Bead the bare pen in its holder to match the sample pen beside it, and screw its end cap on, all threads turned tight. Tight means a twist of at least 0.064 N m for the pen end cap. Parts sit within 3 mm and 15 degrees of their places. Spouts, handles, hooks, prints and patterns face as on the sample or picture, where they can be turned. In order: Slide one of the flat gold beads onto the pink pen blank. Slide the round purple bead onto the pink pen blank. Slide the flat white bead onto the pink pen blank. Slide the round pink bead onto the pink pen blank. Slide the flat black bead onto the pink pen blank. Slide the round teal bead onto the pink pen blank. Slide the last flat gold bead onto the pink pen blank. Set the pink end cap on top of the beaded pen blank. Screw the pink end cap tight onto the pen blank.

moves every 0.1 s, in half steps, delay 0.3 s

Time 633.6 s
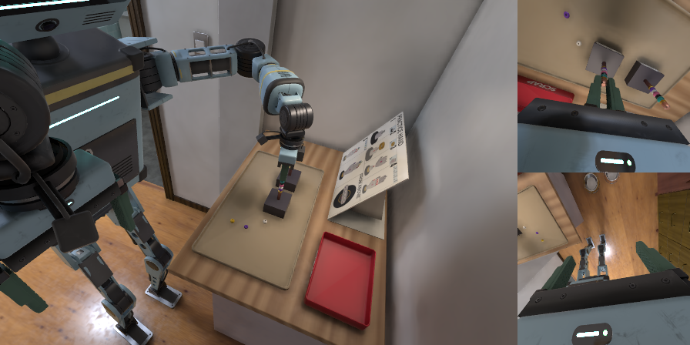C541 R458577293500600500453500412110e398557258 L537638404500600500540500592011e504573473

L500504500500532500500
hold
hold
L501502502500452500510e498494501
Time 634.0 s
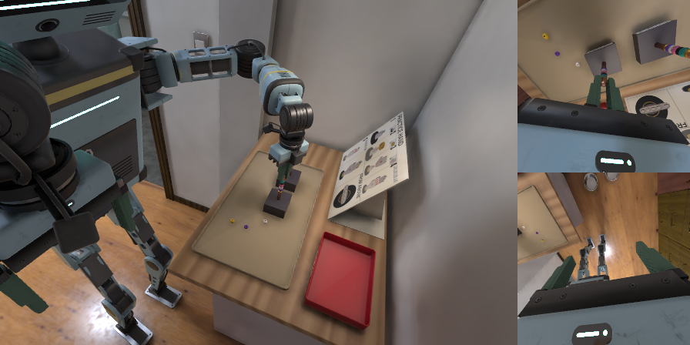C541 R458577293500600500453500412110e398557258 L537638404500600500582500557011e504573473

L501500502500402500500
L500498500500380500500
L500498500500380500500e500494500
L500498500500380500500
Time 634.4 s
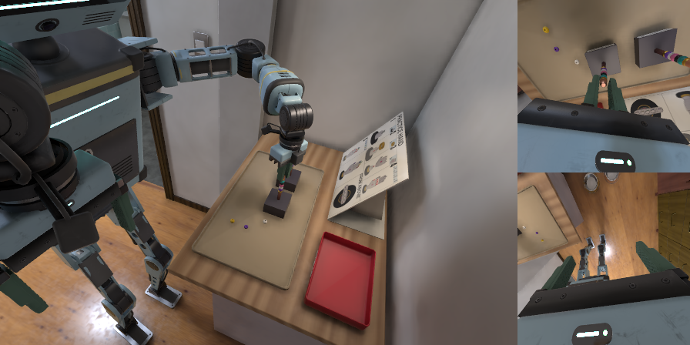C541 R458577293500600500453500412110e398557258 L537638404500600500559500581021e504572473

L499498498498380501500
L498500501499382503500e501496497
L500502500501382502500
L500500500500382500500e501492497
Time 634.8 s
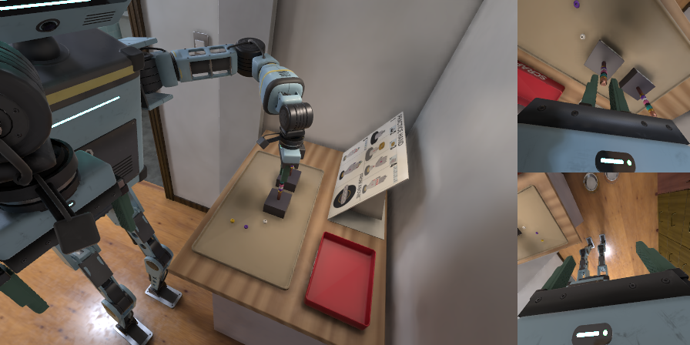C541 R458577293500600500453500412110e398557258 L537638404500600500474500597021e504572473

L500500500500380500500
L500500500501382502500
L500500500501382502500e500494496
L500502500500382500500
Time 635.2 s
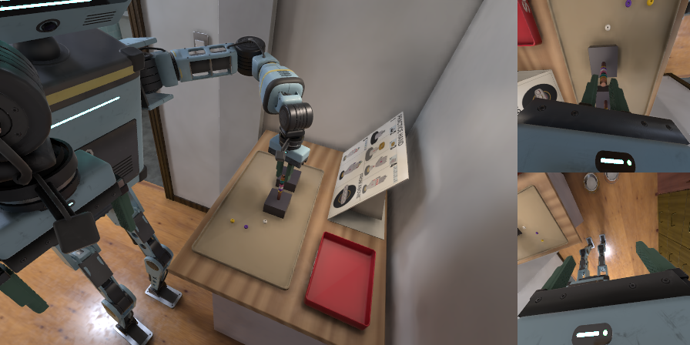C541 R458577292500600500453500412110e399558258 L537638404500600500409500541021e504570473

L500500500500388500486
L498504501501430502500e501496497
L502500499500474500500
hold
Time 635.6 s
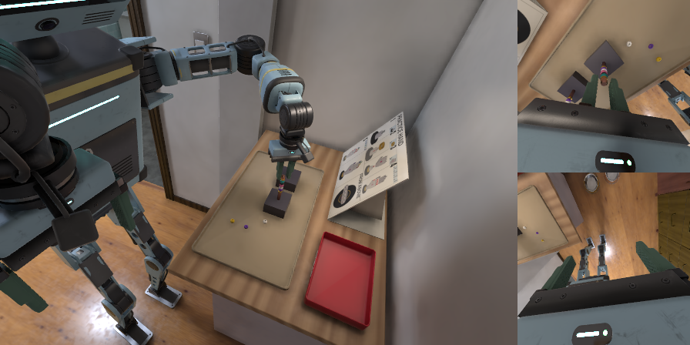C541 R458577293500600500453500412110e398557258 L537638404500600500409500458013e504570472

hold
hold
L500500500500550500500
L500500500500598500500
L500502500500616500500e499504503
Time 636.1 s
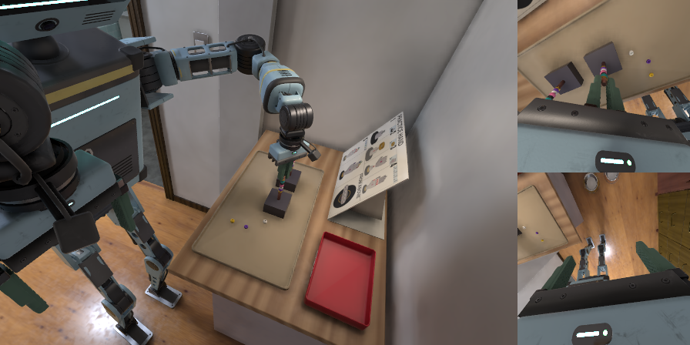C541 R458577293500600500453500412110e398557258 L537638404500600500415500448011e504569472

L500504500499620498500
L500504500499620498500
L500504500500620500500e501502502
L500504500500618500500
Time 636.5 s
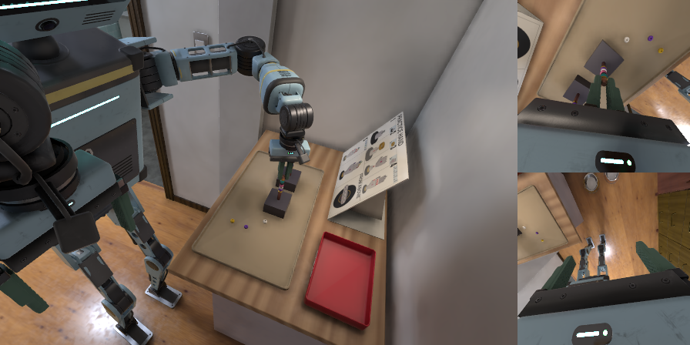C541 R458577293500600500453500412110e398557258 L537638404500600500400500502011e504570472

L500504500500614500500
L500504500499588498500e498502501
L499504503499558498500
L498504501500542500500
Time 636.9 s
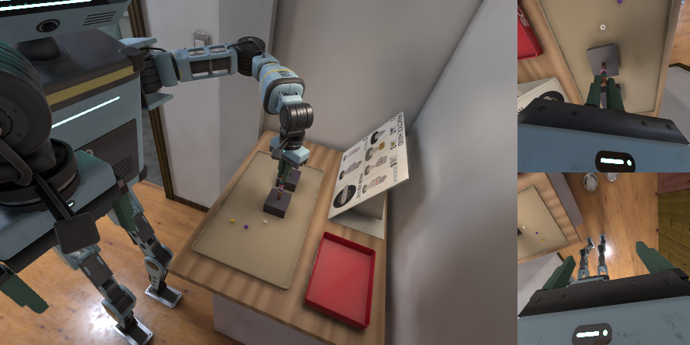C541 R458578292500600500453500412110e399558258 L537638404500600500447500584011e504572473

L500504500500540500500
L500504500500540500500
L500504500500542500500
L500504500500568500500e500500500
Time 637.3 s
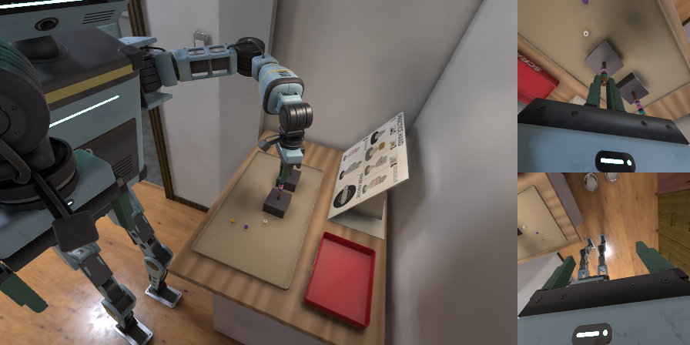C541 R458577293500600500453500412110e398557258 L537638404500600500487500599011e504572473

L500504500500598500500
L501502502500616500500
L501502502500614500500e501502502
L500500500500480500500
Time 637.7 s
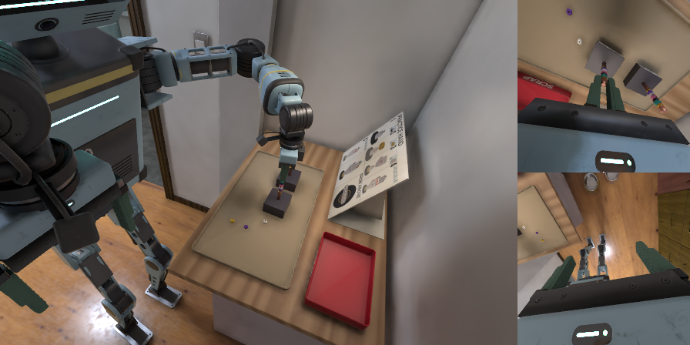C541 R458577293500600500453500412110e398557258 L537638404500600500531500595011e504572473

hold
hold
hold
hold
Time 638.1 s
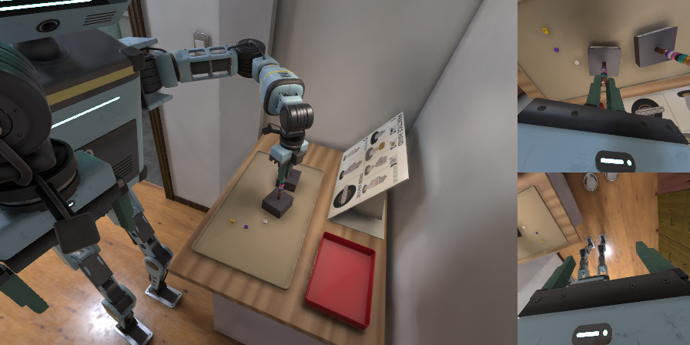C541 R458577293500600500453500412110e399558258 L537639404500600500560500580011e504573473

L500500500500466500510
L500498500500430500500
L500498500500416500500
L500498500500418500500e497492499
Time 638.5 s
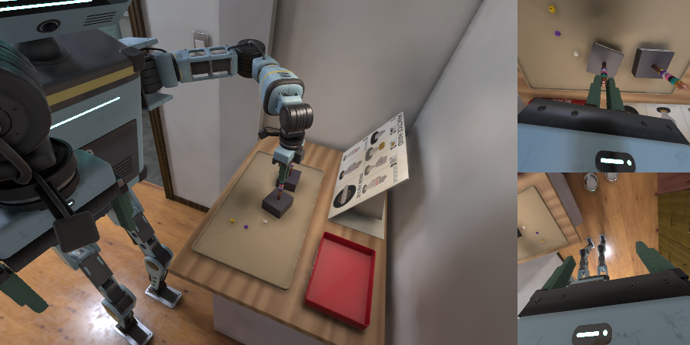C541 R458577293500600500453500412110e399558258 L537638404500600500550500587011e504573473

L500498500498418501500
L500498500498422501486
L498504501501450502500
hold
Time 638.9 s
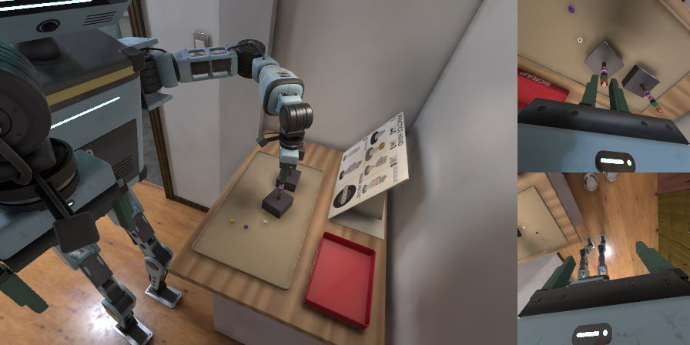C541 R458577293500600500453500412110e398557258 L537638404500600500492500600021e504572473

hold
L500500500500500500500
hold
hold
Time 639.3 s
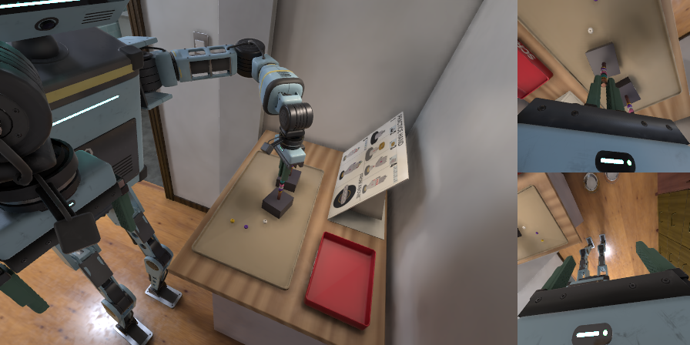C541 R458577293500600500453500412110e398557258 L537638404500600500463500593011e504572473

L500500500500536500500
L500502500500572500500e500498500
L501502502499588498500
L500504500499584498500
L500504500500554500500
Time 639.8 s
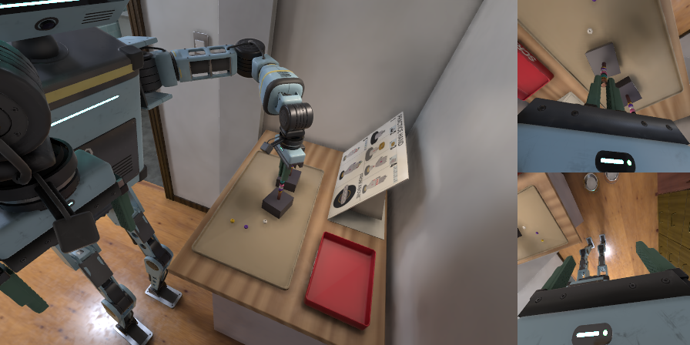C541 R458577293500600500453500412110e398557258 L537638404500600500480500598011e504572473

hold
hold
L500504500500500500500
L500504500500504500500
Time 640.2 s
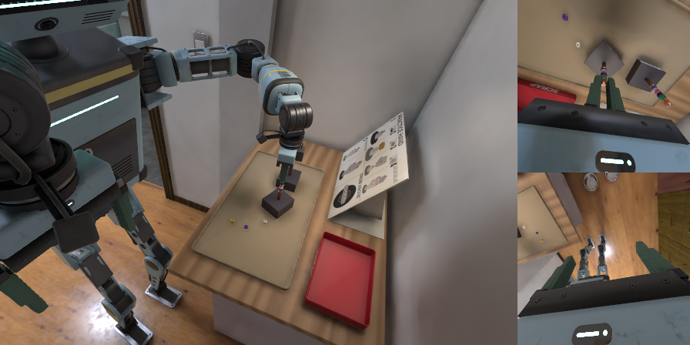C541 R458577293500600500453500412110e398557258 L537638404500600500527500596011e504573473

L500504500500524500500
L500504500500548500500e500498500
L500506500500560500500
L500504500500558500500
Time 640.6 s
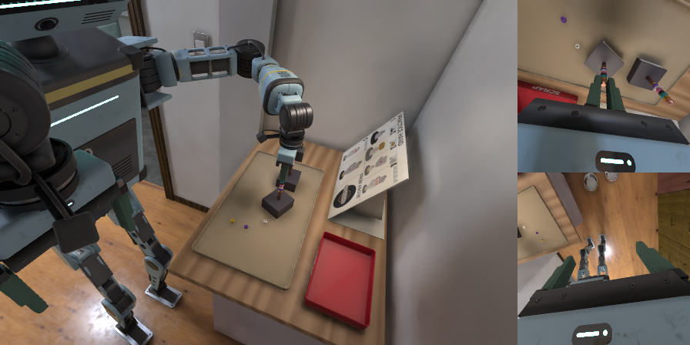C541 R458577293500600500453500412110e398557258 L537638404500600500530500595011e504573473

L500504500500538500500
hold
hold
hold
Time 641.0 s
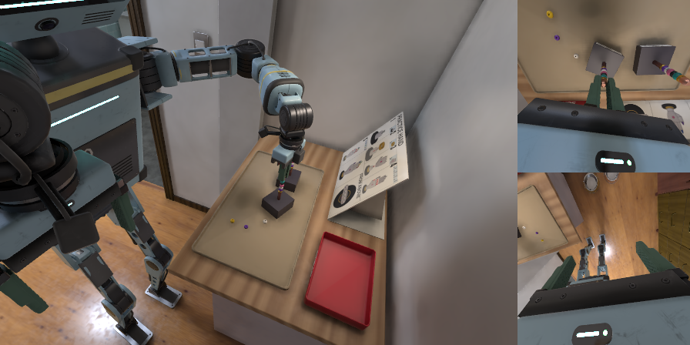C541 R458577293500600500453500412110e398557258 L537638404500600500563500578011e504573473

L500502500500458500510
L500500500500414500500e500494500
L500498500500398500500
L500496500500396500500
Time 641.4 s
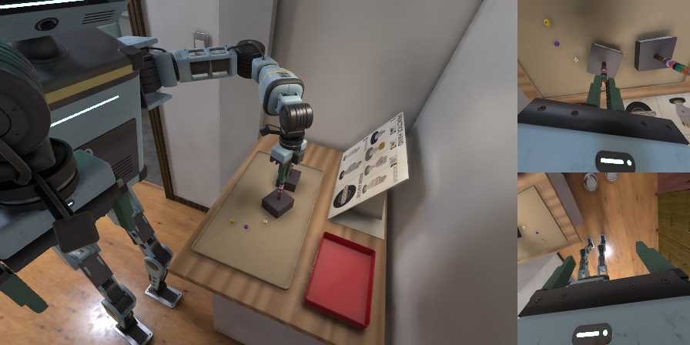C541 R458577293500600500453500412110e398557258 L537638404500600500565500576012e504573473

L500498500498396501500e498492501
L500500500498404501486
L500500500501440502500
L500502500501478502500
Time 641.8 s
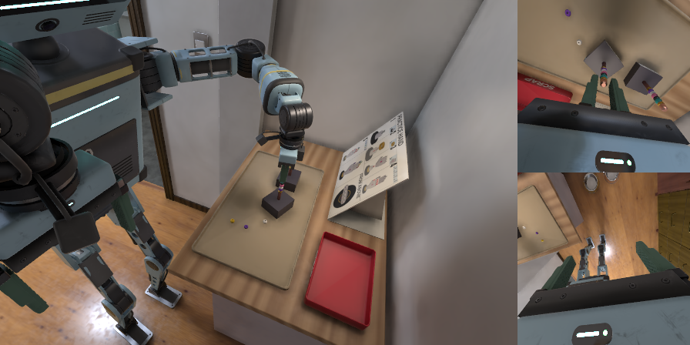C541 R458577293500600500453500412110e398557258 L537638404500600500496500600021e504572473

hold
L500500500500500500500
hold
hold
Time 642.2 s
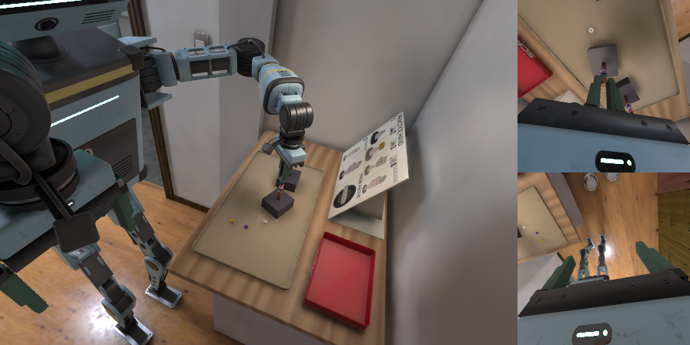C541 R458577293500600500453500412110e398557258 L537638404500600500461500592011e504572473

L500502500500538500500
L500504500500576500500
L501504502500590500500e499502503
L501504502499584498500
L500504500499556498500
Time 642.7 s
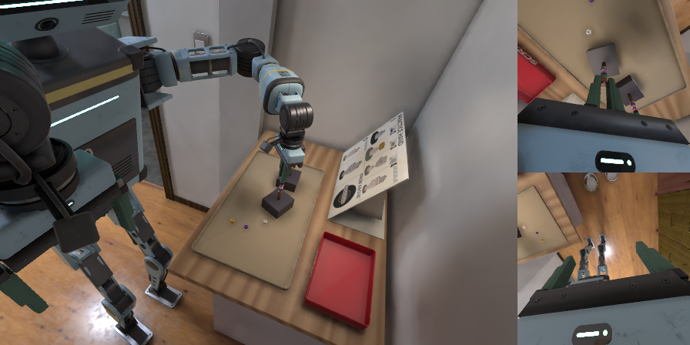C541 R458577293500600500453500412110e398557258 L537638404500600500487500599011e504572473

L500504500500522500500
hold
hold
L498506501
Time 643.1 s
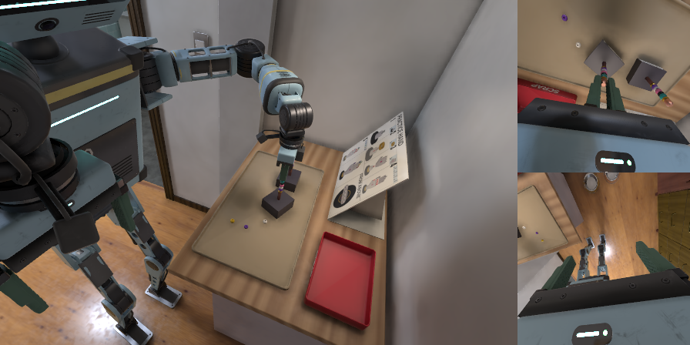C541 R458577293500600500453500412110e398557258 L537638404500600499527500596011e504573473

L498508501
L500510500500504500500
L500512500500514500500
L500512500501530502500
L498512501501546502500
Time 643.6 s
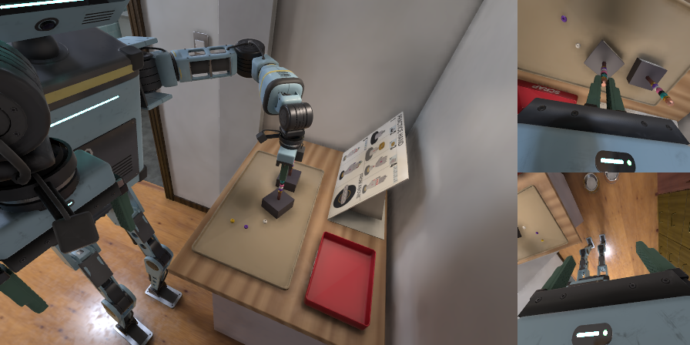C541 R458577293500600500453500412110e398557258 L537638404501600499528500596011e504573473

L500510500500552500500e500500500
L501510502500550500500
L500508500500532500500
L498508501
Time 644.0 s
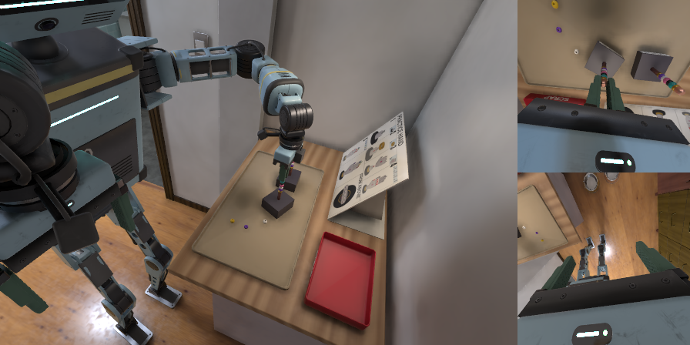C541 R458577293500600500453500412110e398557258 L537638404500600500555500584012e504573473

hold
hold
L501504502500500500510
L501500502500492500500
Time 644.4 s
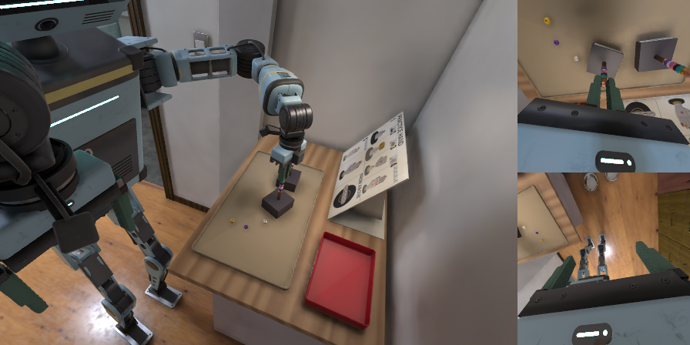C541 R458577293500600500453500412110e398557258 L537639404500600500566500575011e504573473

L500496500500452500500
L499492498501410502500e499492498
L500496500499390503500e501492497
L500498500500396500479
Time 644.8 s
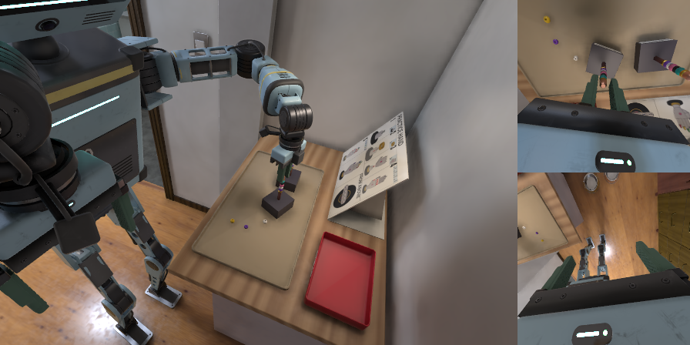C541 R458577293500600500453500412110e398557258 L537638404500600500555500583021e504573473

L500504500500434500500
L502498499500474500500
hold
hold
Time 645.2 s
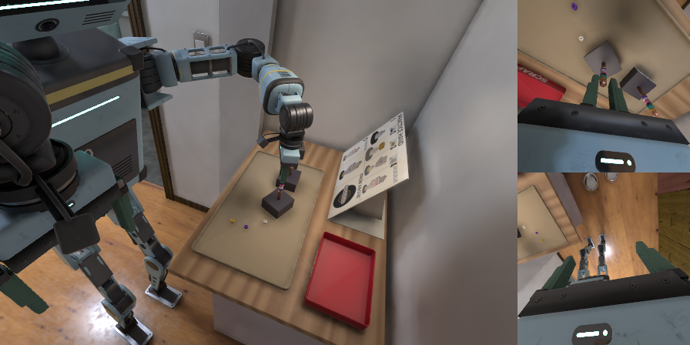C541 R458577293500600500453500412110e398557258 L537638404500600500490500600011e504572473

hold
L498504501500506500500
L498506501500512500500
L500508500500524500500
L500508500500538500500
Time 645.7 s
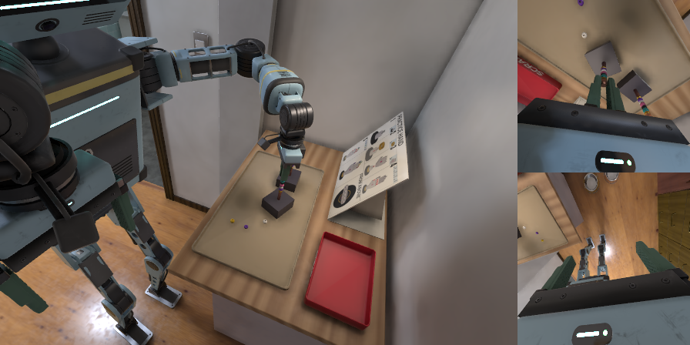C541 R458577293500600500453500412110e398557258 L537638404500600500488500599011e504572473

L500508500500550500500e500500500
L500508500500552500500e500498500
L500508500500536500500
hold
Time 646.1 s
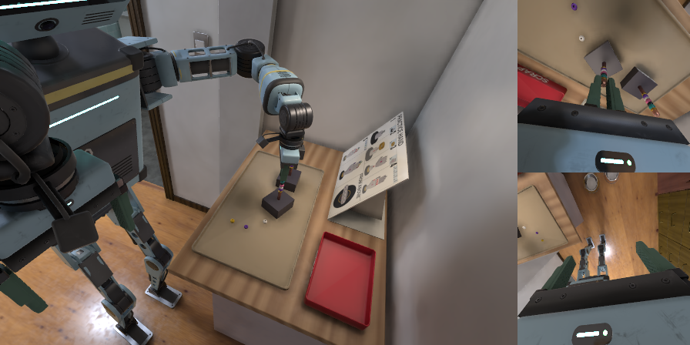C541 R458577293500600500453500412110e398557258 L537638404500600500509500600011e504572473

hold
hold
L501504502501502502523
L501498502501500502540
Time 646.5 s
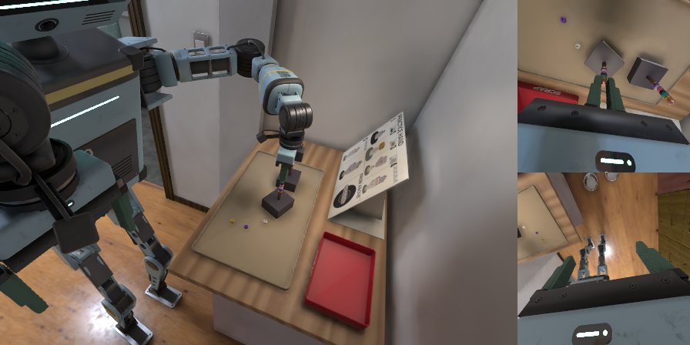C541 R458577293500600500453500412110e398557258 L537638404501600500529500596011e504572473

L500480500500500500540
L497456502499500498532
L485438509
L470432516
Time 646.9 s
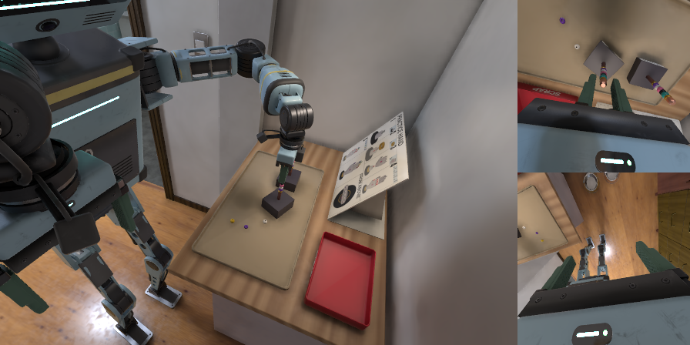C541 R458577293500600500453500412110e398557258 L537637404500600500530500595042e504572473

L452442524
L439460534e475486545
L442474532e476490542
L458484523e482494529
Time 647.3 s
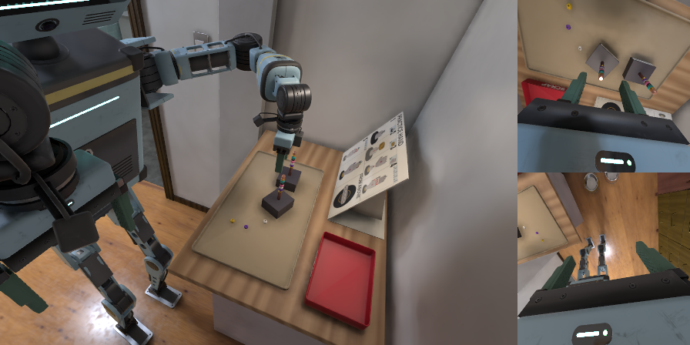C541 R458577293500600500453500412110e398557258 L533625406501600500530500595060e502568477

L477494512
hold
hold
hold
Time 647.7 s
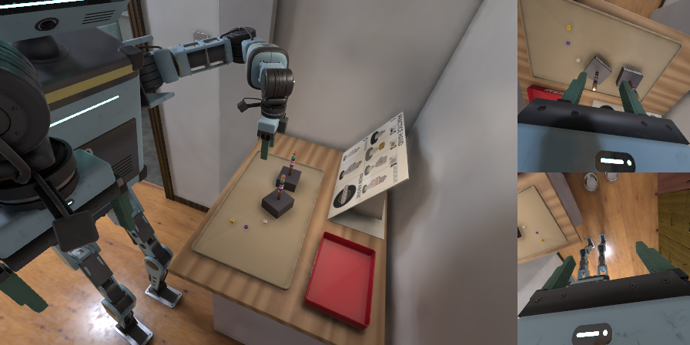C541 R458577293500600500453500412110e398557258 L522620412501600500530500595060e497566485

hold
hold
hold
hold
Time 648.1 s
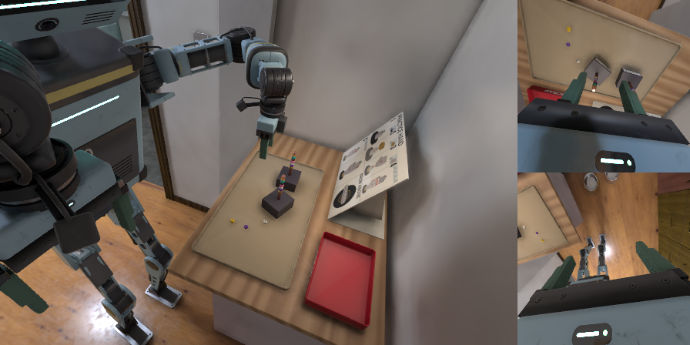C541 R458577293500600500453500412110e398557258 L522620412500600500530500595060e497566486

hold
hold
hold
hold
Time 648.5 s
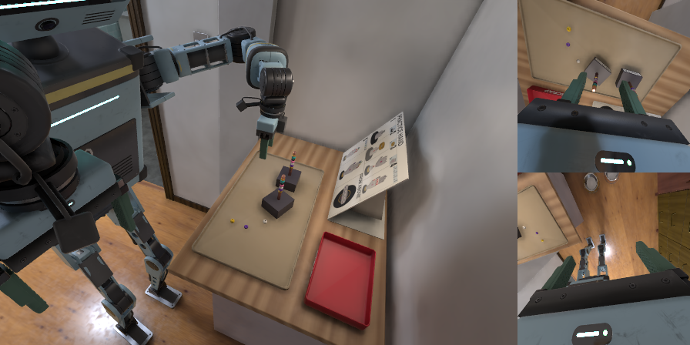C541 R458577293500600500453500412110e398557258 L522620412500600500530500595060e497566486

hold
hold
hold
hold
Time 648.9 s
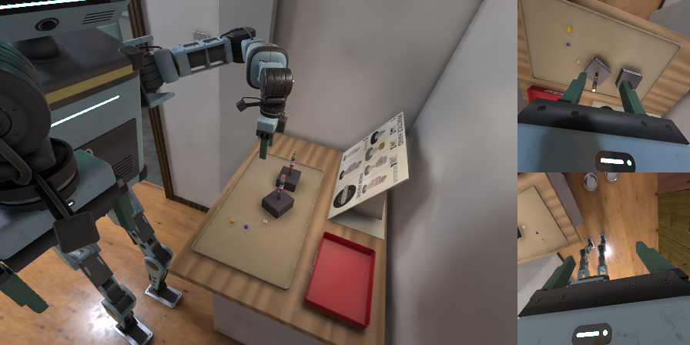C541 R458577293500600500453500412110e398557258 L522620412500600500530500595060e497566486

done
